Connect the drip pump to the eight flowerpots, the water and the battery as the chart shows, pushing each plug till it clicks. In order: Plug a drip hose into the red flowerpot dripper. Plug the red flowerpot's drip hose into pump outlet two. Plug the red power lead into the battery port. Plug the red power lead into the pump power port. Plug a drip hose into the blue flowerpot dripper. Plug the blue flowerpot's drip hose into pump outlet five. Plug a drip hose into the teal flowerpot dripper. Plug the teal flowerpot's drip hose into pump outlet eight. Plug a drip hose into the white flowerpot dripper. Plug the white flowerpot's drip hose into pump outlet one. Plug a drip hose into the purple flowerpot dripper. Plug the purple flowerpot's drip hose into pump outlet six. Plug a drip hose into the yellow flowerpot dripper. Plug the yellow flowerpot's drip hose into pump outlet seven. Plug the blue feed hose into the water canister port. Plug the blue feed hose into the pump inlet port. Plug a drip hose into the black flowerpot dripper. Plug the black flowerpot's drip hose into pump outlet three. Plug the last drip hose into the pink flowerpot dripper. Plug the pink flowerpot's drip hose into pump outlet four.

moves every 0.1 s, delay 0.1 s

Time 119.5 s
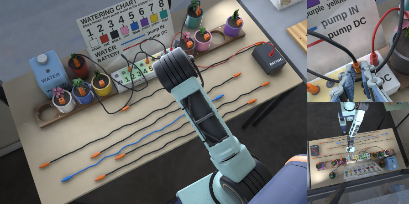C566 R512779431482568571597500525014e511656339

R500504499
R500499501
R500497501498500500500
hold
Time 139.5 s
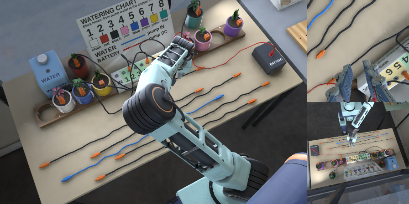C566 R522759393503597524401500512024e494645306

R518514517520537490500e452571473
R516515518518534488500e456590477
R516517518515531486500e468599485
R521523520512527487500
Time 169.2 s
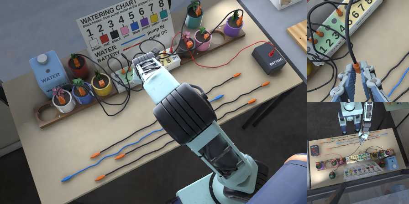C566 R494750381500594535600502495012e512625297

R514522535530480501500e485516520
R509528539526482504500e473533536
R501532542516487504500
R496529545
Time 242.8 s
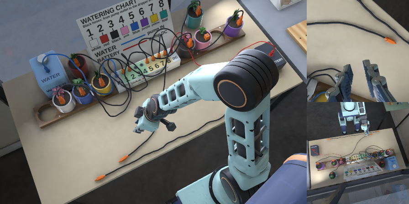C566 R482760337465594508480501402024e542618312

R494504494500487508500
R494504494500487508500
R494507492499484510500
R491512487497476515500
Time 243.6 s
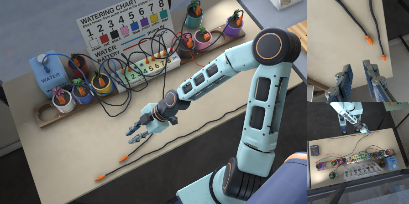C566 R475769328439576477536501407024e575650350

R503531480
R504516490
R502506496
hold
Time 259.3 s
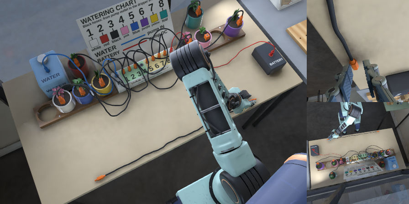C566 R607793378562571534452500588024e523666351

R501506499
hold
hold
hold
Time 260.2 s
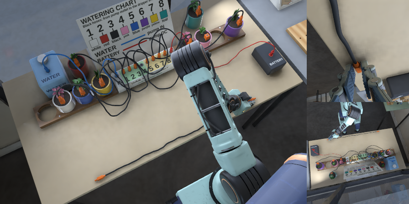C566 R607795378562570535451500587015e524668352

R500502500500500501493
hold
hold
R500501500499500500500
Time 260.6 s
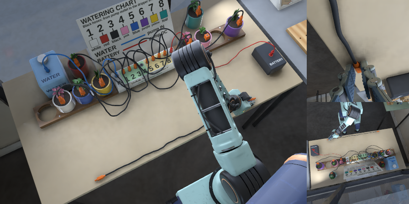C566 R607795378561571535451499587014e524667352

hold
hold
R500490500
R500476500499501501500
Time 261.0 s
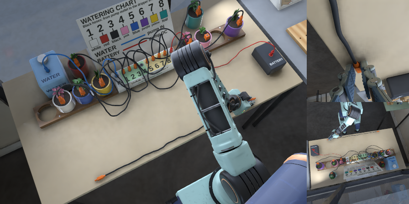C566 R607795378562571535451500587014e524667352

R499460504497508506500
R498451508494516513500
R494455513494521518500
R490463517495523521500e492486485
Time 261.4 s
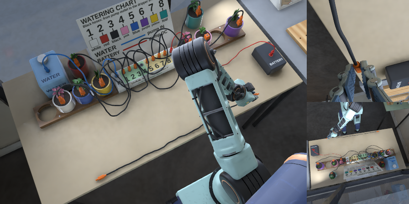C566 R607780379558578524461500592014e523652343

R489467520495525522500e515488499
R491466523496529525500
R488468527500532528500
R484474529503532529500
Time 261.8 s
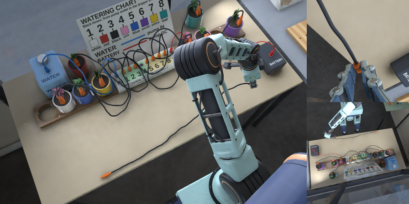C566 R603764388533594501499499600014e527645340

R482478531507531528500
R480482530511531527500
R477485528514531526500
R474487528517532525500
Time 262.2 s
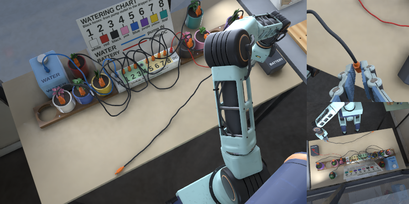C566 R595754400493600504545500589014e545642344

R471490526520532522500e515480485
R468494523522532520500e507479481
R465497522522530516500e502482482
R465501522519525511500e493490488
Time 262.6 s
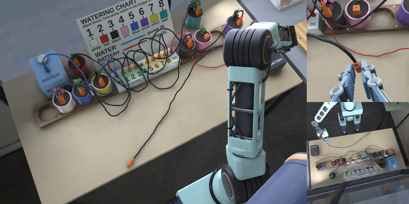C566 R583750411471587541581500559014e552634338

R464505524515520507500
R464511533509512504500
R467514540
R477514537
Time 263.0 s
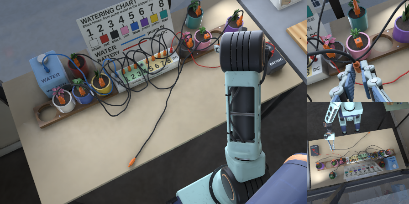C566 R567752423477571566594500533014e546633337

R486511527
R494506513
hold
hold
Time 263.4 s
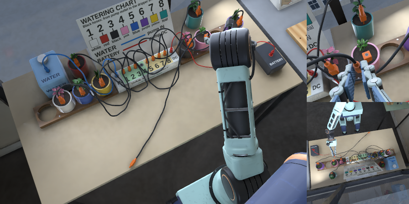C566 R560756435477571566595500532014e543640342

hold
hold
hold
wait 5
R507502513
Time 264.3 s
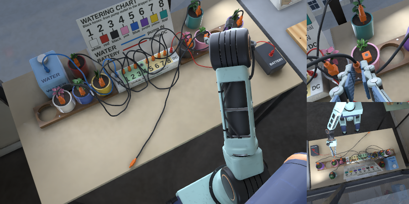C566 R560756435477571567595500532014e543640342

R513505525501501500500
R508506526
R498503520
R495500512
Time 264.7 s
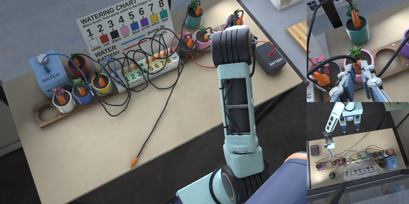C566 R564758443477571567595500532014e546644346

R498501505
R500501502
R500502501
R500503501
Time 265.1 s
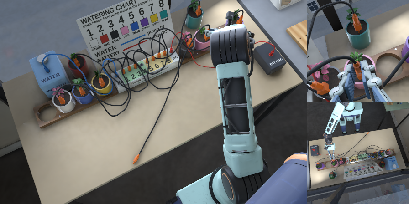C566 R563758447478570567595500532014e546646348

R500505501
R500507500
R501510499
R501512499
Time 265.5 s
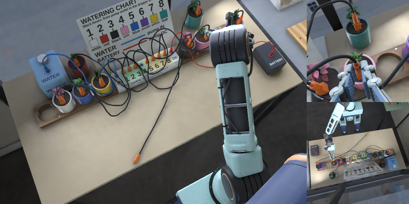C566 R562760447477570568595500532014e546647348

R501513499
R501514499
R501515499498500499500
R501514499
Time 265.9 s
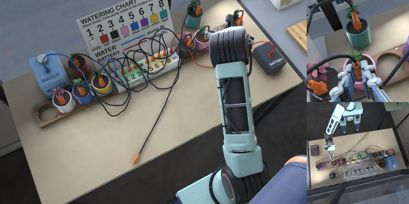C566 R563762447477569569595500532014e546649350

hold
hold
R500505500e496501499
R500499500
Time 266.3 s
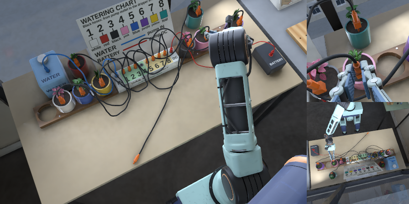C566 R563762447477568569595500532014e546650350

R500498500
hold
R500498500
hold
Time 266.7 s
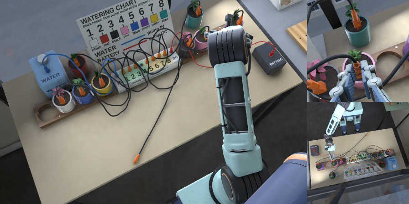C566 R563762447477570567595500532014e545649349

R500498500500500500510
R500498500500500500507
hold
hold
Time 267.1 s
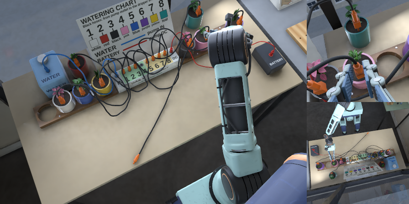C566 R563761447478570567595500532021e545649349

R500499499
R501487497
R503474492
R506462482
R508459472500500501503
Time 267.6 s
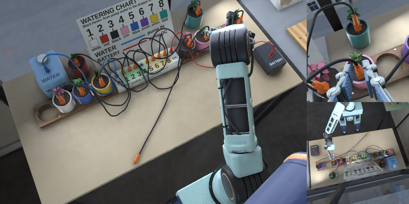C566 R563756445478570568595500532021e546644346

R509475458
R507494446e501475474
R493500442500498500500
R480499442499494500500
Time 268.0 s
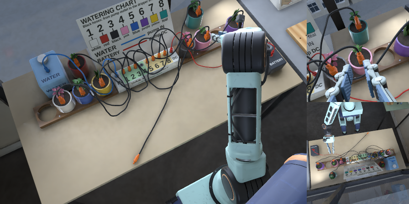C566 R567745428477570568595500531024e547630333

R475500449499482500500
R475503458499469499500
R478505468498461499500
R480505474497457499500
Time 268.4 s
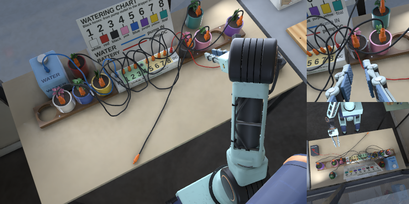C566 R557744406462570560584499554024e550624325

R482505476497456498500e505519525
R482505477497454497500e499520525
R480504478498455496500e495519521
R479504478498455495500
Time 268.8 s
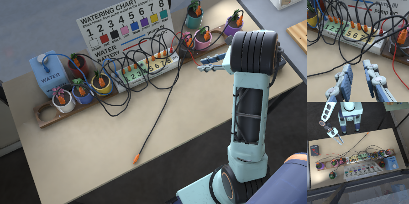C566 R549746395437574524534499594024e552630334

R478505478500456493500
R477505479501456492500
R475504478502456492500
R475504478504457493500
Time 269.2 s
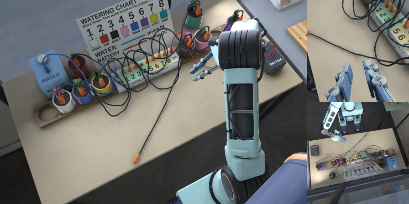C566 R539748386443580482469499595024e546636339

R475504477506458493500e468499488
R474504477508457493500
R474504476510458494500
R475504475511458495500
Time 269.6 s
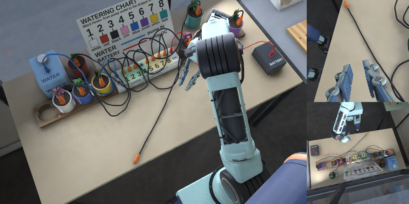C566 R528750376473588461417499556024e533636334

R476504474512459496500
R476505474514459498500
R478506474514460501500
R478506474514459503500
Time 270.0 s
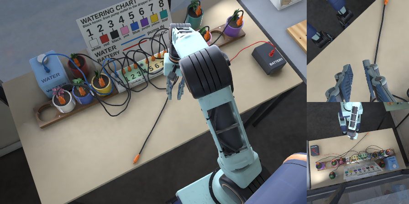C566 R517752366501596471400500496024e525628319

R478506475514459506500
R480505476514460508500
R481506476513460511500
R482506477511462513500
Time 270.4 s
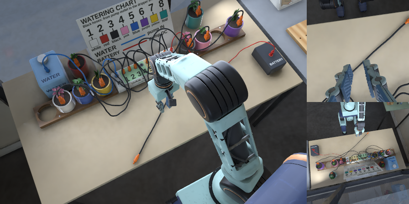C566 R507754354504600496422500438024e528619304

R484506480508465514500
R486506483506468514500
R487506486504471514500
R490505488502475513500e522502520
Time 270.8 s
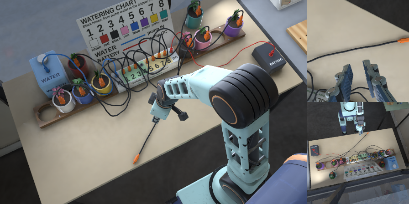C566 R500757345483598507466501406024e539614302

R491506489501476513500
R490506489500477513500
R489507489498474515500
R487509487496470517500
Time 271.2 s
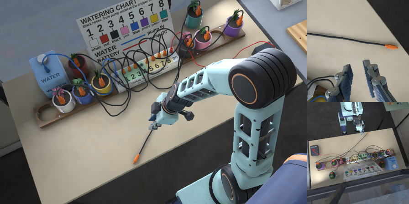C566 R496760340465594500502501400024e550616312

R485512485494467519500
R483516481492465520500
R484525476491469517500
R487536470491476513500
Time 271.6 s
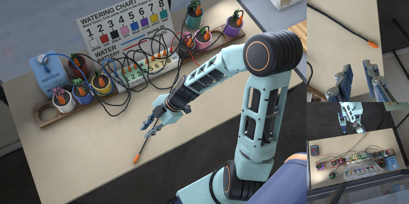C566 R490765333448581472549500413024e562631335

R493537472494486507500
R500531480498494503500
R503521489
R502509496
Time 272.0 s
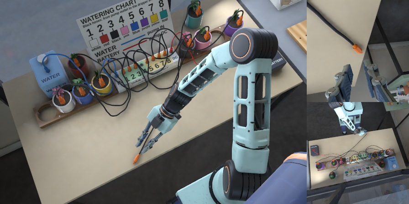C566 R486780322448570451569501427024e562653353

R501501499
hold
hold
hold
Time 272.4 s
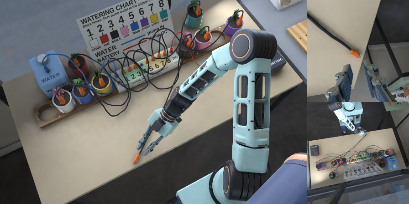C566 R487782321448571452569501427024e563655354

R491508497500492500500
R483517494500484500500
R483522491500481499500
R490521491500483499500
